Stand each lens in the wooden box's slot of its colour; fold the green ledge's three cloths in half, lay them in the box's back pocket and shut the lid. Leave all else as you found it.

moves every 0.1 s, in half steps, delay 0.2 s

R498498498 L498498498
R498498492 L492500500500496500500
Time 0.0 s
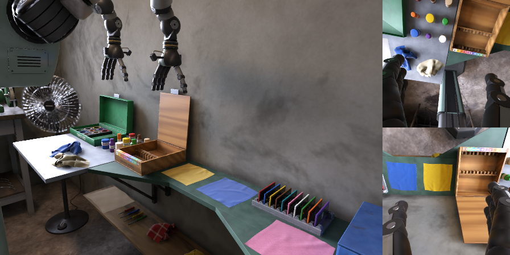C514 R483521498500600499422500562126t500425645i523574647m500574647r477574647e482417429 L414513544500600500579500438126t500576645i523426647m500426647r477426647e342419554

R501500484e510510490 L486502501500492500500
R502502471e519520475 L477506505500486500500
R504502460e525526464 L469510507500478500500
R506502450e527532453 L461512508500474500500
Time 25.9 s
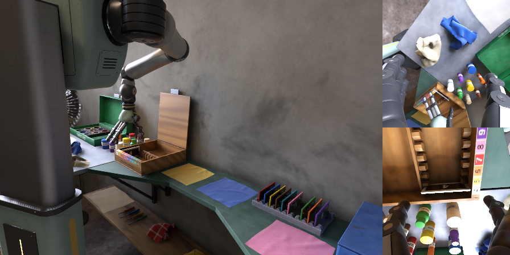C514 R430586539500600500430500428123t500429645i523603629m500570646r477603629e489482510 L352538544500600500506500600126t500576645i523426647m500426647r477426647e290454510

Ri500503497r500503497
hold
Ri500504496r500504496
hold
R509494492
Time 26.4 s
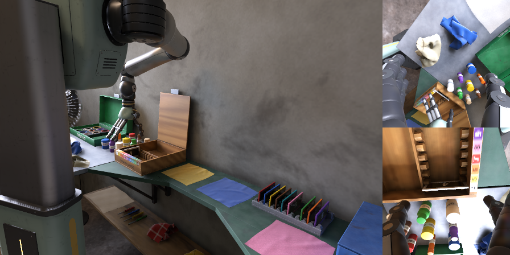C514 R430584539500600499430499428123t500429645i523600631m500570646r477600631e489481510 L352538544500600500506500600126t500576645i523426647m500426647r477426647e290454510

R517486486
R532478479502502500500
R546472468
R563472458
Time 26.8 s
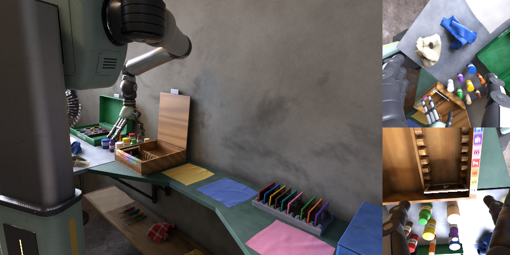C514 R432582537500600500430500428123t500429645i523600632m500570646r477600632e491480509 L352538544500600500506500600126t500576645i523426647m500426647r477426647e290454510

R575478451
R582486446e583482466
R584494445e576486463
R584498445e575490457
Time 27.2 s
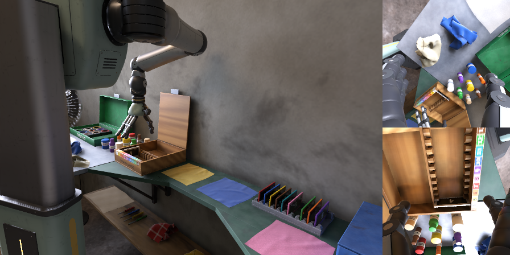C514 R446577528500600500430500429123t500429645i523600632m500570646r477600632e507476505 L352538544500600500506500600126t500576645i523426647m500426647r477426647e290454510

R584500443
R584498445
R586500445
R586500443
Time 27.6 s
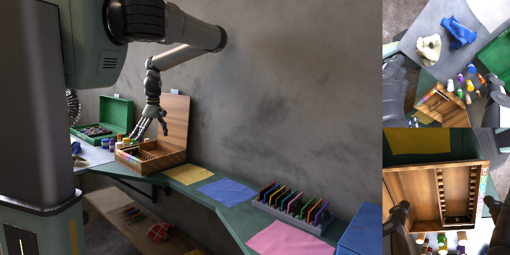C514 R465577516500600500430500429123t500429645i523600632m500570646r477600632e525474495 L352538544500600500506500600126t500576645i523426647m500426647r477426647e290454510

R584498443500500498500
R584498443e565490421
R586500445e561486413
R586500445
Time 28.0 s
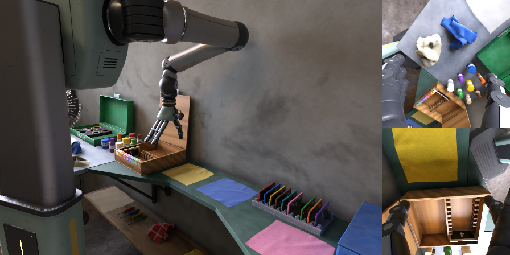C514 R483577504500600500430500429123t500429645i523600632m500570646r477600632e541473479 L352538544500600500506500600126t500576645i523426647m500426647r477426647e290454509

R584500443
R584500443
R586500443
R586500443
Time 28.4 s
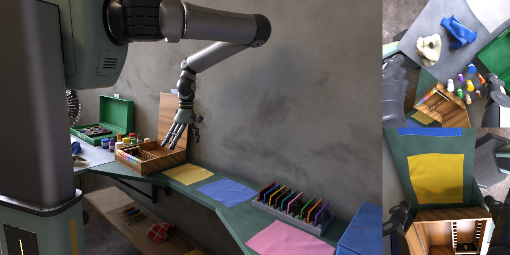C514 R502577492500600500430500429123t500429645i523600632m500570646r477600632e554471457 L352538544500600500506500600126t500576645i523426647m500426647r477426647e290454509

R584500443
R584502443500500498500
R584502443
R584502443
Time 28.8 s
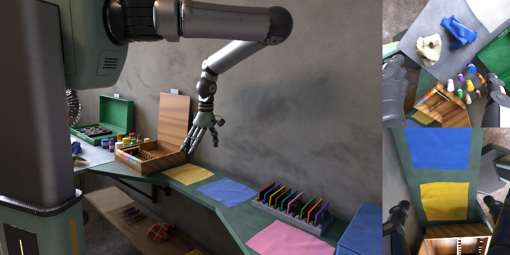C514 R520577479499600500430500429123t500429645i523600632m500570646r477600632e560472431 L353538543500600500506500600126t500576645i523426647m500426647r477426647e290454510

R582502444
R582502444
R584504441
R584504441e475510432
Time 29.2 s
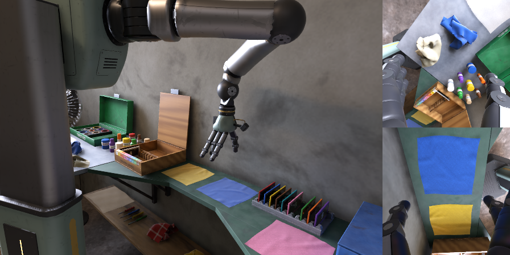C514 R539578467499600500430500429123t500429645i523600632m500570646r477600632e558473407 L353538543500600500506500600126t500576645i523426647m500426647r477426647e290454510

R584504441e475516440
R580504444
R580504442
R580510444
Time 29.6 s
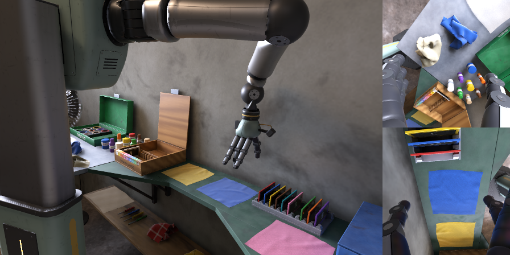C514 R557579455499600501430500429123t500429645i523600632m500570646r477600632e553475390 L353538543500600500506500600126t500576645i523426647m500426647r477426647e290454510

R579518446
R566530453e497506497
R542542467
R524542480
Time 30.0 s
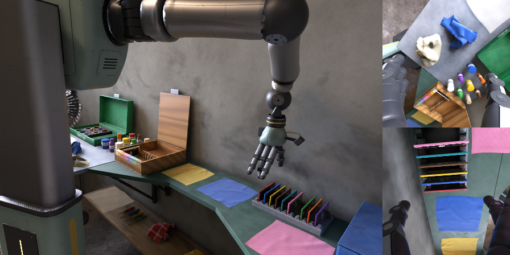C514 R575583443499600501430500429123t500429645i523600632m500570646r477600632e550475384 L353538543500600500506500600126t500576645i523426647m500426647r477426647e290454510

R512534487
R505520493500502498500
hold
hold
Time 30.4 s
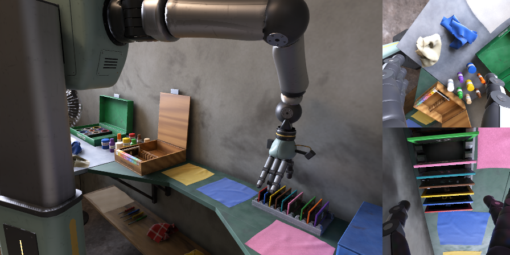C514 R580591439500600500430500429123t500429645i523600632m500570646r477600632e551476386 L353538544500600500506500600126t500576645i523426647m500426647r477426647e290454510

R498498498
hold
hold
hold
R496498499
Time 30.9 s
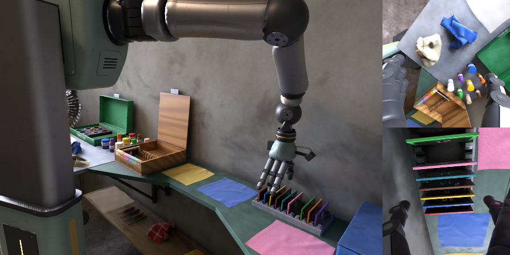C514 R580592439500600500429500429123t500429645i523600632m500570646r477600632e551476387 L353538543500600500506500600126t500576645i523426647m500426647r477426647e290454510

R494498499
hold
hold
hold
R500504498
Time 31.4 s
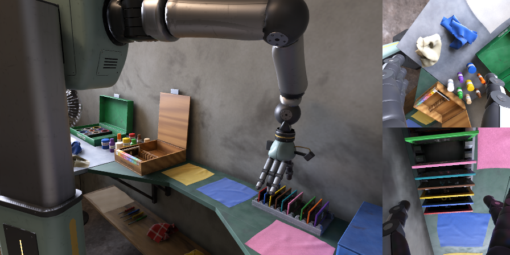C514 R580592439500600500429500429123t500429645i523600632m500570646r477600632e551476386 L353538543500600500506500600126t500576645i523426647m500426647r477426647e290454510

R498508498500498500500e509490514
R496514499
R494520499
R496520501
R498520500
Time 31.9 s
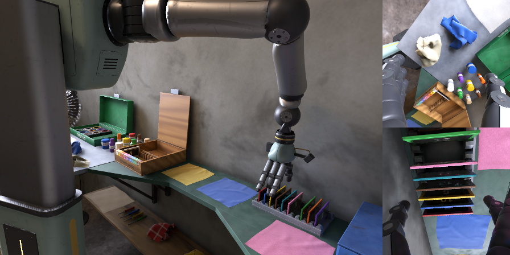C514 R580594439500600500430500429123t500429645i523600632m500570646r477600632e552475388 L353538543500600500506500600126t500576645i523426647m500426647r477426647e290454510

R498514498500500500500
R500508498
R500504498
hold
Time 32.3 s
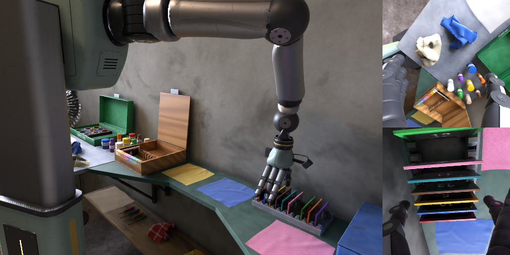C514 R579598439500600500430500429123t500429645i523600632m500570646r477600632e554475392 L353538543500600500506500600126t500576645i523426647m500426647r477426647e290454510

hold
hold
Rt500503499i500503497m500495500r500503497
Rt500506499m500492500
Rt500509499m500489500
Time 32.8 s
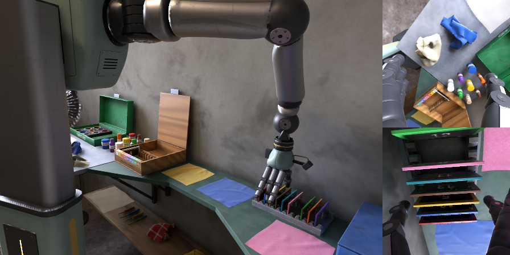C514 R579599439500600500430500429123t500429645i523600632m500570646r477600632e554475392 L353538543500600500506500600126t500576645i523426647m500426647r477426647e290454510

Rt500510500m500494500
Rt500509500m500494500
Rt500498501i500503497m500495501r500503497
Rt500499502i500501499m500488502r500501499
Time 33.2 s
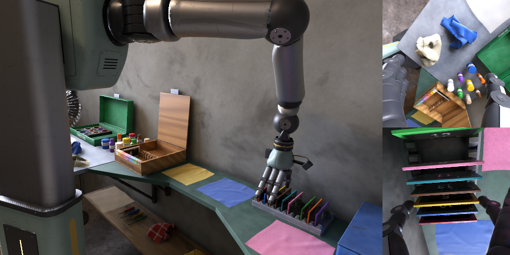C514 R579599439500600500430500429105t500438645i523599632m500561646r477599632e554475392 L353538543500600500506500600126t500576645i523426647m500426647r477426647e290454510

Rt500503502i500498502m500483502r500498502
Rt500508502i500495504m500486502r500495504
Rt500512501i500494504m500486500r500494504
Ri500494504r500494504
Ri500495504r500495504
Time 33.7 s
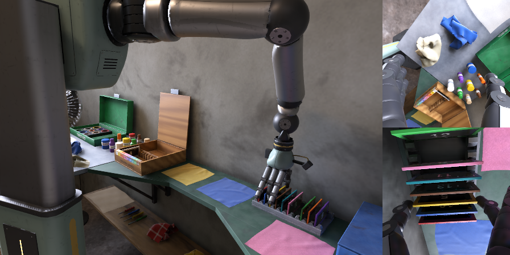C514 R579599439500600500430500429104t500435646i523596635m500556647r477596635e554475392 L353538543500600500506500600126t500576645i523426647m500426647r477426647e290454510

Rt500509501i500493504m500485501r500493504
Ri500493504m500484501r500493504
Ri500496502r500496502
R498498498i500495502r500496502
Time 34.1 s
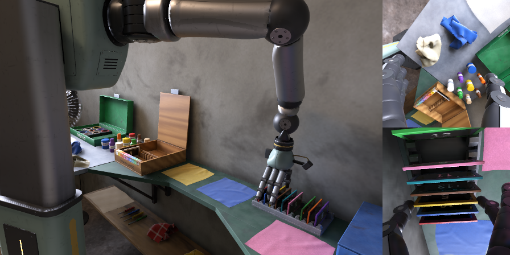C514 R580599439500600500430500429103t500437645i523589640m500558646r477589640e554475392 L353538544500600500506500600126t500576645i523426647m500426647r477426647e290454510

Ri500495502r500495502
R498494498
R498488498i500496502r500496502e502494500
R498480498
R500472498
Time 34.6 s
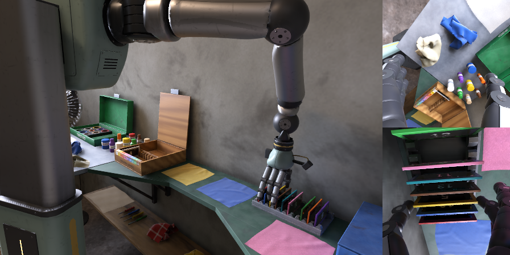C514 R579599439500600500430500429103t500436645i523581644m500557646r477581644e554475392 L353538543500600500506500600126t500576645i523426647m500426647r477426647e290454510

R500466500
R498462498
R498460498
R498460498
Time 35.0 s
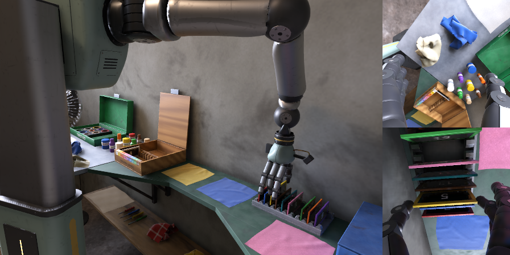C514 R579594439500600500430500429103t500436645i523578645m500557646r477579645e553473389 L353538543500600500506500600126t500576645i523426647m500426647r477426647e290454510

R496454499
R494438501
R475438516
R444458536e500502500
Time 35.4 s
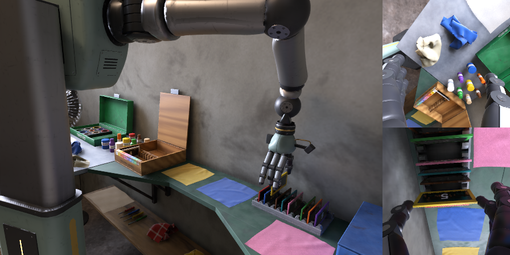C514 R579585439500600500430500429103t500436645i523578645m500557647r477579645e550472384 L353538543500600500506500600126t500576645i523426647m500426647r477426647e290454510

R425478551e507508515
R420490556
R418498556
R414500555
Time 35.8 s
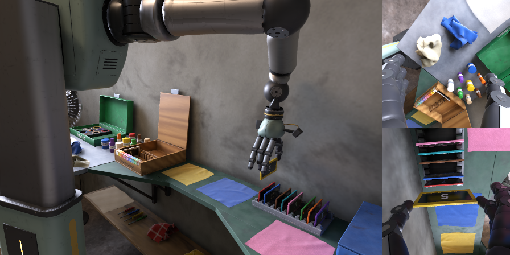C514 R569575446500600500430500429103t500436645i523578645m500557647r477579645e550472383 L353538543500600500506500600126t500576645i523426647m500426647r477426647e290454510

R416500555
R416500555
R414498555
R414498555
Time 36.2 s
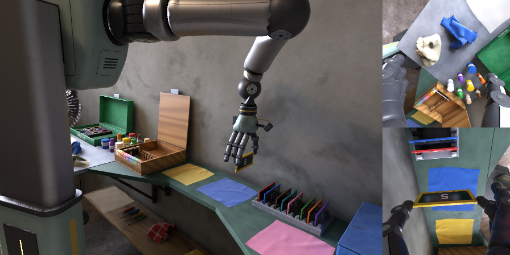C514 R551575459500600500430500429103t500436645i523578645m500557647r477579645e554472393 L353538544500600500506500600126t500576645i523426647m500426647r477426647e290454510

R414500555
R414500555
R413500553e510504606
R413498553502500502500e499502613
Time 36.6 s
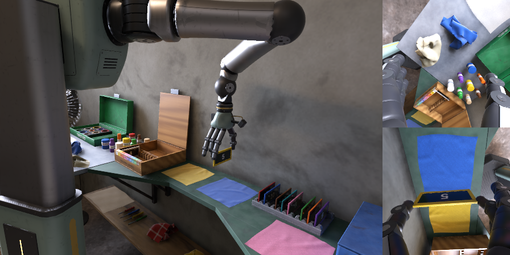C514 R533575471500600499430500429103t500436645i523578645m500557647r477579645e559474411 L353538544500600500506500600126t500576645i523426647m500426647r477426647e290454510

R415498553e493502612
R415500551
R413500553
R411500554500500502500
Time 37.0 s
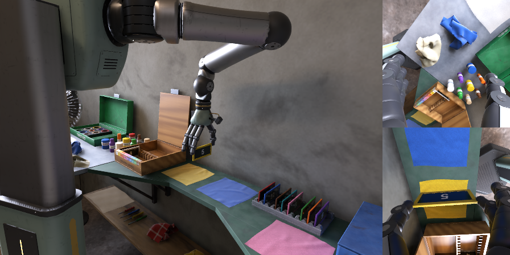C514 R514575483500600500430500429103t500436645i523578645m500557647r477579645e560475435 L353538544500600500506500600126t500576645i523426647m500426647r477426647e290454510

R413500551e455498616
R412500549e443486618
R415500551e437488609
R413500551e436502595
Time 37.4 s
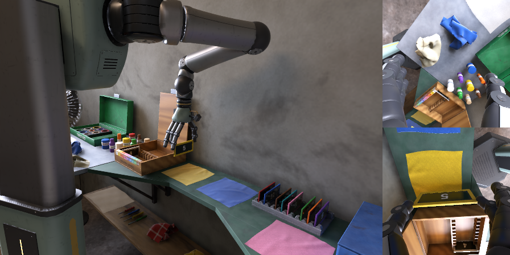C514 R495576495500600500430500429103t500436645i523578645m500557647r477579645e552476461 L353538544500600500506500600126t500576645i523426647m500426647r477426647e290454510

R412498549500500502500e429498589
R414500549e420484587
R418500548
R416498549
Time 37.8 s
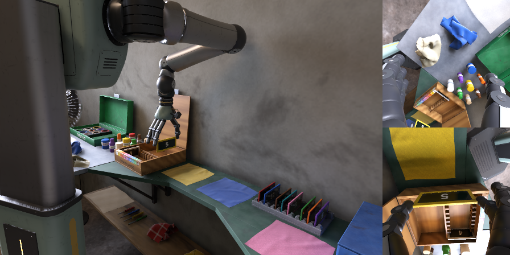C514 R476576507500600500430500429103t500436645i523578645m500557647r477579645e537474483 L352538544500600500506500600126t500576645i523426647m500426647r477426647e290454510

R414498549
R414502549
R417504550
R419510550
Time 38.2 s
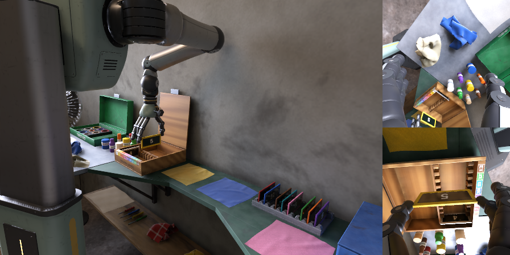C514 R457576519500600500430500429103t500436645i523578645m500557647r477579645e520474498 L352538544500600500506500600126t500576645i523426647m500426647r477426647e290455509

R428518544e417516532
R444528536e429516523
R463530526
R477522515
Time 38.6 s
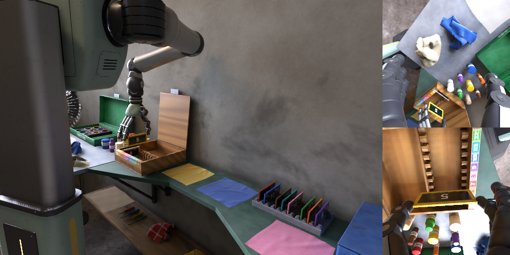C514 R439579530500600499430500429103t500436645i523578645m500557647r477579645e501478507 L352538544500600500506500600126t500576645i523426647m500426647r477426647e290454510

R488510509
hold
hold
hold
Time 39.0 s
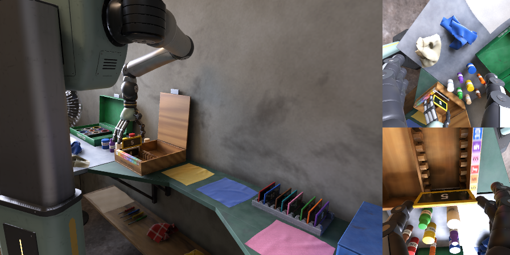C514 R433584535500600500430500429103t500436645i523578645m500557647r477579645e493481509 L352538544500600500506500600126t500576645i523426647m500426647r477426647e290454510

hold
hold
R503500497
hold
hold
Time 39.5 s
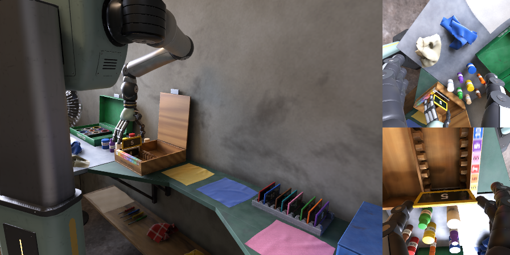C514 R433584535500600500430500429103t500436645i523578645m500557647r477579645e493481509 L352538544500600500506500600126t500576645i523426647m500426647r477426647e290454510

R501498496
hold
hold
R501500496
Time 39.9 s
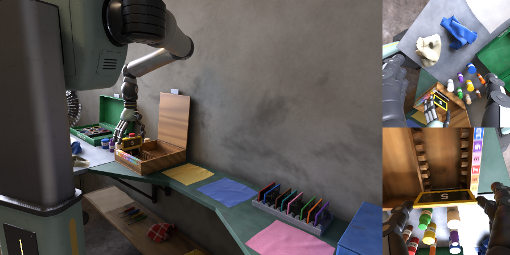C514 R433585535500600500430500429103t500436645i523578645m500557647r477579645e494481509 L352538544500600500506500600126t500576645i523426647m500426647r477426647e290454510

R501502494
R501504494
R501508496
R502510498
R502510498
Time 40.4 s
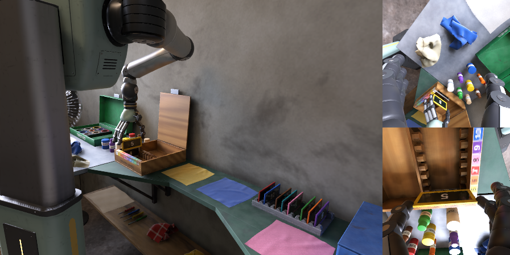C514 R433586534500600500430500429103t500436645i523578645m500557647r477579645e494481509 L352538544500600500506500600126t500576645i523426647m500426647r477426647e290454510

R502508498
R502508498
R502508498
R502508498
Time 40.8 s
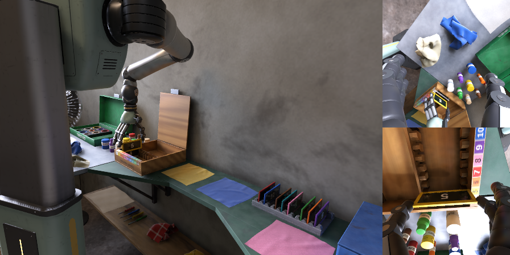C514 R433588534500600500430500429103t500436645i523578645m500557647r477579645e493483509 L352538544500600500506500600126t500576645i523426647m500426647r477426647e290454510

R501510496
R501510496
R502508498
R502508498
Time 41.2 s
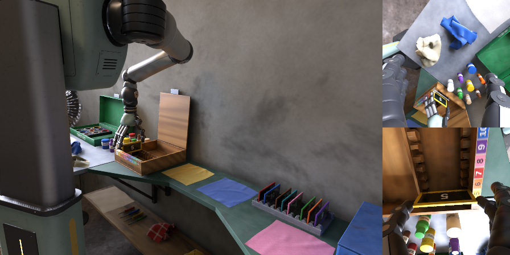C514 R433591534500600500430500429103t500436645i523578645m500557647r477579645e493484508 L352538544500600500506500600126t500576645i523426647m500426647r477426647e290454510

R502510498
R500510498
R500508498
R502508498
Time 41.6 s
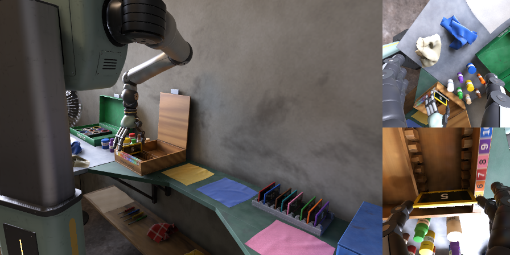C514 R433593534500600500430500429103t500436645i523578645m500557647r477579645e492486508 L352538544500600500506500600126t500576645i523426647m500426647r477426647e290454510

hold
hold
hold
Rt500505501m500493501r500499500
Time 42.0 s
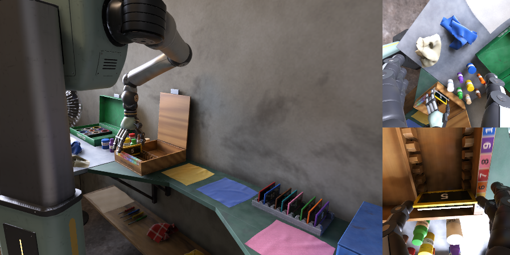C514 R433595534500600500430500429103t500436645i523578645m500557647r477579645e492487508 L352538544500600500506500600126t500576645i523426647m500426647r477426647e290454510

Rt500501500m500500501r500499500
R502496498t500499500m500501500r500501500
Rt500499500r500501500
Rt500499501m500500499
Rt500499500m500501500
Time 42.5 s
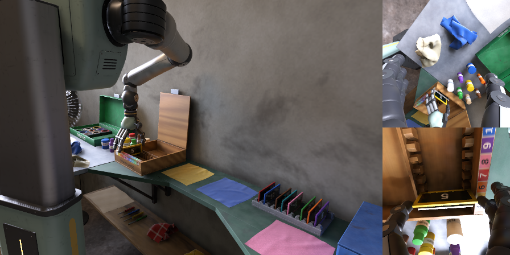C514 R433594535500600500430500429106t500435645i523578645m500559647r477579645e492487508 L352538544500600500506500600126t500576645i523426647m500426647r477426647e290454510

Rt500495501i500502499m500505500r500501499
Rt500492500i500513493m500511500r500512493
Rt500493500i500514492r500517490
Rt500497500i500514492m500506500r500516490
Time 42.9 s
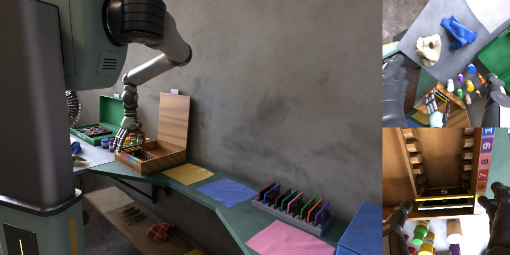C514 R433594534500600500430500429113t500431645i523579645m500562646r477579645e492487508 L352538544500600500506500600126t500576645i523426647m500426647r477426647e290454510

Rt500501500i500513491r500513491
R502496498i500511492r500508493
R502484498t500502500i500508493r500506495
R503468495
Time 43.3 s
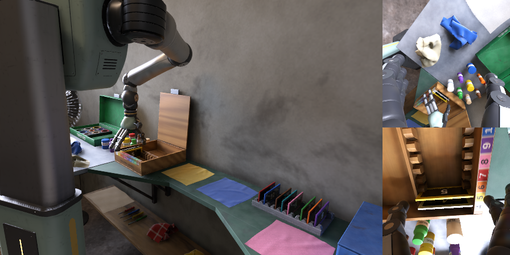C514 R433594534500600500430500429125t500428645i523596635m500570646r477598633e492487508 L352538544500600500506500600126t500576645i523426647m500426647r477426647e290454510

R509450492
R518438488i500504496
R545454470498500500500i500504496
R572476454i500504496e569476479
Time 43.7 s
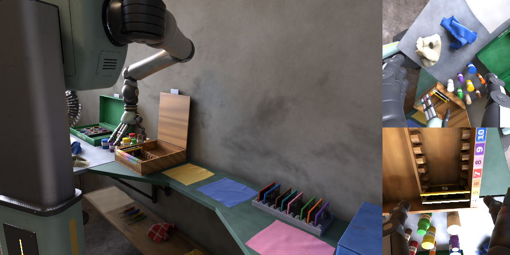C514 R434586534500600500430500429123t500429645i523598633m500570646r477602629e494483508 L352538544500600500506500600126t500576645i523426647m500426647r477426647e290454510

R587490447500500500500i500504496
R588494444i500504496
R588496442i500504496
R586496445
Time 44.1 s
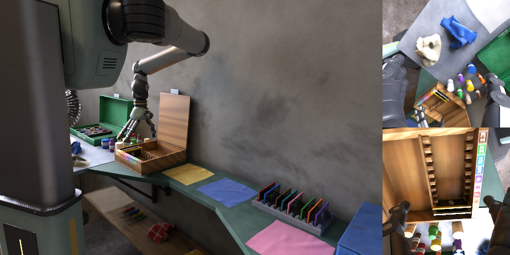C514 R449581524500600500430500429123t500429645i523598633m500570646r477602629e509477504 L352538544500600500506500600126t500576645i523426647m500426647r477426647e290454510

R585496447
R584496445
R586496445i500504496e568482436
R588496444500500498500e567482431
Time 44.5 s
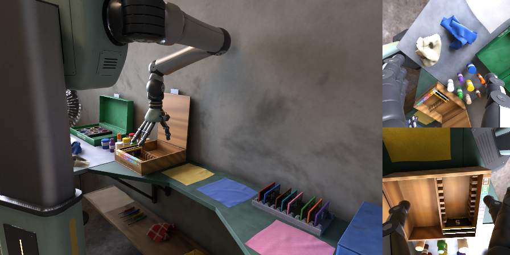C514 R468580512499600500430500429123t500429645i523598633m500570646r477602629e528476492 L352538544500600500506500600126t500576645i523426647m500426647r477426647e290454509

R587496447
R586496445i500506494
R586496445
R588496444
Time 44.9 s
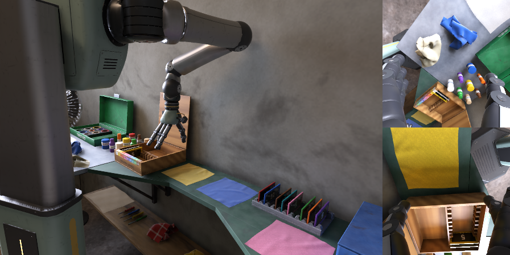C514 R487580501500600500430500429123t500429645i523598633m500570646r477602629e543473476 L352538544500600500506500600126t500576645i523426647m500426647r477426647e290454509

R588496442i500504496e545490392
R586498443e538488392
R586498443
R584498441500500498500
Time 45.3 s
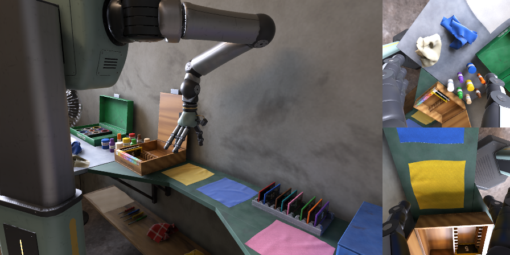C514 R506579489499600500430499429123t500429645i523599632m500570646r477602629e556472453 L353538544500600500506500600126t500576645i523426647m500426647r477426647e290454509

R584496441
R582498442i500504496
R581500440
R583500439
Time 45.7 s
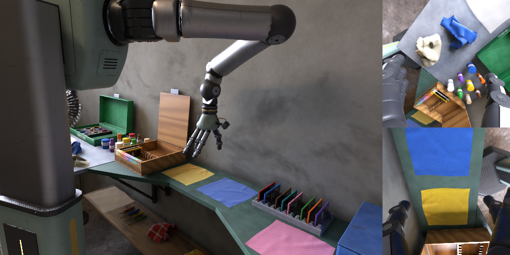C514 R524579476500600500430500429123t500429645i523598633m500570646r477602629e560472426 L353538543500600500506500600126t500576645i523426647m500426647r477426647e290454510

R581498440
R579498440i500504496
R579500438498500498500
R581502438
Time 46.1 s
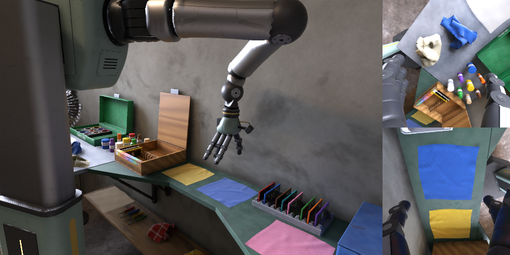C514 R542579463499600500430500429123t500429645i523598633m500570646r477602629e557474402 L353538543500600500506500600126t500576645i523426647m500426647r477426647e290454510

R580502436
R577500439i500504496
R577500439
R576502437e484502471
